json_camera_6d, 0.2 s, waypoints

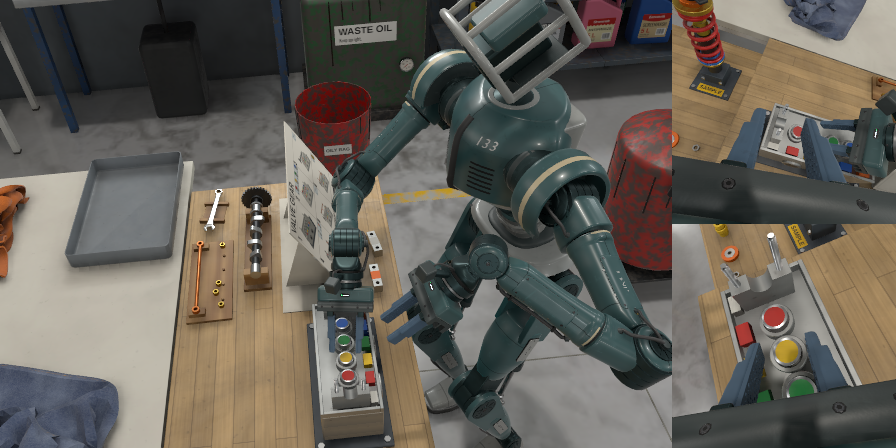R 19 247 1357, -1 100 3, -100 -1 10, 42. L 97 177 1158, -72 60 36, -19 -67 72, 36. Base. Camera 1257, -5 -73 -68
{"right": {"position": [0.019, 0.247, 1.357], "rotation": [-0.097, 0.024, -0.995, -0.995, -0.012, 0.097], "gripper": 0.042}, "left": {"position": [0.097, 0.177, 1.158], "rotation": [-0.672, -0.445, -0.592, -0.193, -0.667, 0.720], "gripper": 0.036}, "base": [0.000, 0.000, 0.000]}

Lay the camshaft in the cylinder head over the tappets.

{"right": {"position": [0.013, 0.207, 1.331], "rotation": [-0.090, 0.062, -0.994, -0.996, 0.006, 0.091], "gripper": 0.052}, "left": {"position": [0.097, 0.177, 1.158], "rotation": [-0.671, -0.445, -0.593, -0.193, -0.667, 0.720], "gripper": 0.036}, "base": [0.000, 0.000, 0.000]}
